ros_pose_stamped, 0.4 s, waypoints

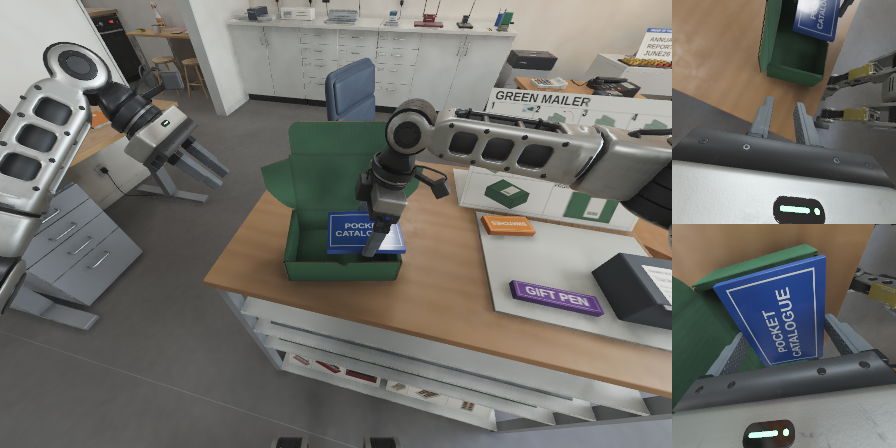R 440 -60 974, -1 21 -98, -100 0 1, 104. L 491 222 1061, -1 -62 -79, -100 0 2, 29. Base. Head 0 47. Camera 120 0 1327, 68 0 -73, 0 -100 0
right_pose: {position: {x: 0.4401, y: -0.0601, z: 0.9739}, orientation: {x: -0.705, y: 0.702, z: 0.077, w: 0.071}}
right_gripper: {position: 0.1044}
left_pose: {position: {x: 0.4911, y: 0.2222, z: 1.0611}, orientation: {x: 0.671, y: -0.666, z: 0.225, w: 0.236}}
left_gripper: {position: 0.0289}
base: {forward: 0.0000, left: 0.0000, turn_left: 0.000}
head: {pan: 0.001, tilt: 0.819}

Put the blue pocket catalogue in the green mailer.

right_pose: {position: {x: 0.4560, y: -0.0156, z: 0.9706}, orientation: {x: -0.705, y: 0.702, z: 0.073, w: 0.074}}
right_gripper: {position: 0.0944}
left_pose: {position: {x: 0.4908, y: 0.2225, z: 1.0614}, orientation: {x: 0.671, y: -0.666, z: 0.225, w: 0.237}}
head: {pan: 0.000, tilt: 0.817}
